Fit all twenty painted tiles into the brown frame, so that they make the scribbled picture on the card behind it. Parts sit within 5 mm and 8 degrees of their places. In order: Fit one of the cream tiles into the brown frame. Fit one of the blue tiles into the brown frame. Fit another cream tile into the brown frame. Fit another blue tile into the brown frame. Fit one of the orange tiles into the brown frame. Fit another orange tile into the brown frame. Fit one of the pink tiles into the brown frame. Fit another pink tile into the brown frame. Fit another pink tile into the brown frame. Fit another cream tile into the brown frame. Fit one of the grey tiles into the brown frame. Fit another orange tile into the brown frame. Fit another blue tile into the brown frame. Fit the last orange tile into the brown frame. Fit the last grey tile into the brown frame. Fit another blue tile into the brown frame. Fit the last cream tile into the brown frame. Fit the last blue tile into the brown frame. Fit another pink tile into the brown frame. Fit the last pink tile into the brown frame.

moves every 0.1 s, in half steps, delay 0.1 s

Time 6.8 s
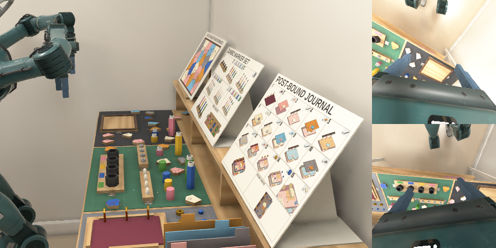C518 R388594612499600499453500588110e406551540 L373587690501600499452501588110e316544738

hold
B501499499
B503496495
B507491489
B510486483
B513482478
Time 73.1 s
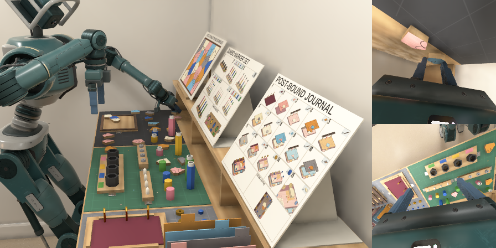C518 R430594565500600500498500600110e382564514 L490655776550569552428500570035e400583771

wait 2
L492492497
L478482495
L458468495
L444458493
L452466494
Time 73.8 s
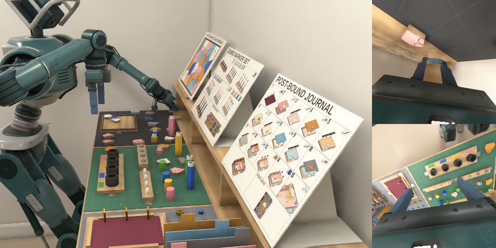C518 R430594565500600500498500600110e382564514 L485651775551569552428501570035e395581774

L470480496
L486492498
hold
hold
hold
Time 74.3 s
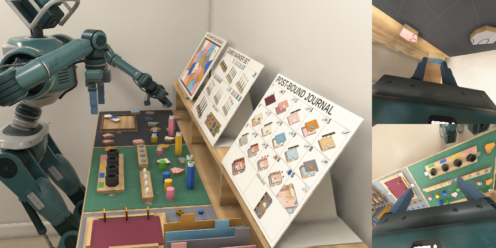C518 R430594565500600500498500600110e382564514 L478646774551569552428500570035e388578777

B500499500
B501495500
B502488500
B503481499
B504475499
L500500498 B505471500
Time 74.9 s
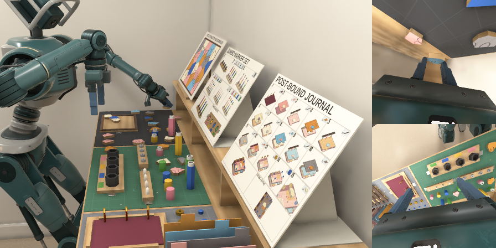C518 R431593561500600499498501600110e383564510 L479646769551569551428501570035e389578772

B505469500
B505467499
B505467499
B505468499
B505470499
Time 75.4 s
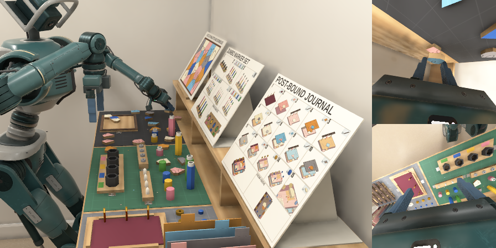C518 R434594543500600500498500600110e386564492 L482646751551569552428500570035e393578754

B504473500
B503478500
B503484500
B502490499
hold
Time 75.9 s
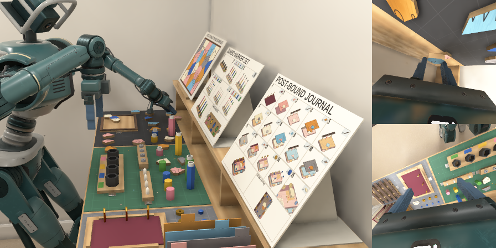C518 R436594529500600500498500600110e388564478 L485646737551569552429500570035e396578741

hold
hold
hold
hold
hold
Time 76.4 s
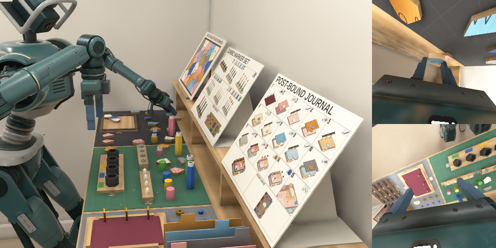C518 R437594528500600500498500600110e388564478 L485646736551569551429500570035e396578740

hold
L488500501500502500500
L471502503500506500500
L444504509500512500500
L418506514500518500500
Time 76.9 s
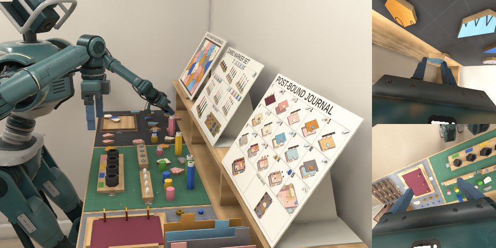C518 R437594528500600500498500600110e388564478 L481646737553569550431500572035e393578741

L404508514500522500500
L404508512500522500500
L431506508498516500500
L459502505498510502500
L473502505500506502500
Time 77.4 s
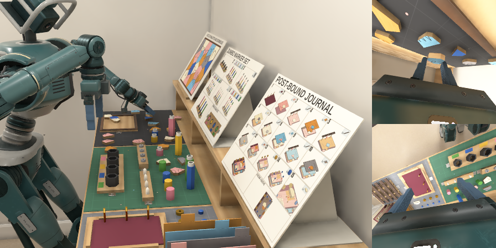C518 R436594528500600500498500600110e388564478 L458648740561569539445501583035e367572745

Re500500498 L475502507502506500500e462504497
Re500500498 L473500507502506500500e448520496
L473500505500506500500e445526491
L474504501498506500500e447526489
L459506503498510500500e432526482
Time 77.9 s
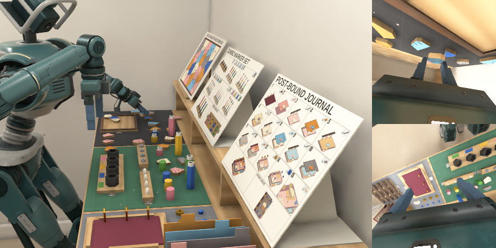C518 R437594528500600500498500600110e388564478 L451648741562569536450500587035e355575744

L427508507500516500500e395510469
L404510512500520500500e383494455
L402510514500522500500e393484449
L422510511500518500500e421482456
L451510506500510500500e451492470
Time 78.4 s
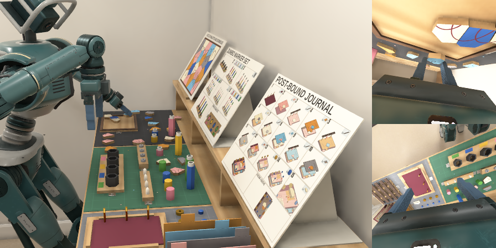C518 R436594528500600500498500600110e388564478 L429651743567569525465500594035e329576734

L475508505500506500500
L492504503
hold
hold
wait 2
L502502498
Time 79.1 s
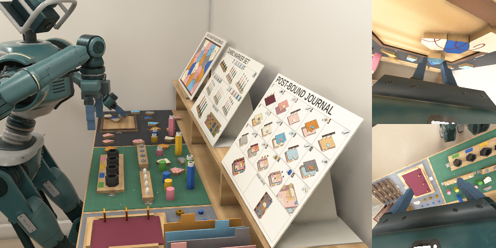C518 R437594528500600500498500600110e388564478 L424652744568569523469500595035e323574730

hold
L500500500
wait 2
L500500504
L499502506e495510495
L500504504
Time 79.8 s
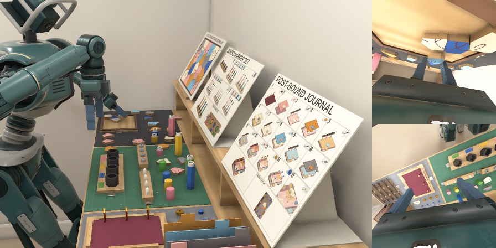C518 R437594528500600500498500600110e388564478 L424652744568569523469500595035e323575730

L500506502
L498508500
L500510500e491524491
L500510500e491524491
L500510500
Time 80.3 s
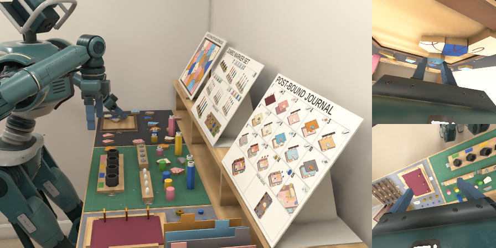C518 R437593528500600500498500600110e389564478 L424654745568569523469500595035e321579729

L500508500
L500508500
L500506500
L500504500
hold
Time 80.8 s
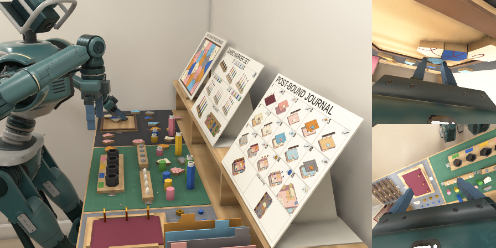C518 R437594528500600500498500600110e388564478 L424656745568569523469500595035e321581728

hold
L500500500500500498510
L500500500500500498508
hold
hold
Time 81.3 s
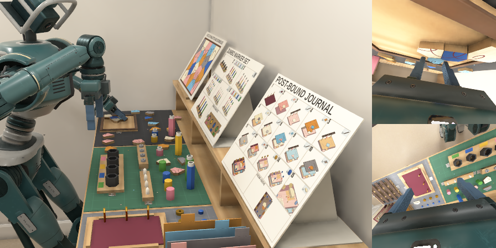C518 R437594528500600500498500600110e388564478 L424656745569569523469500595043e321582728

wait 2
L500492500
L502482498500500502511
L505480493
L510482483500500504500
L527482457497500512500
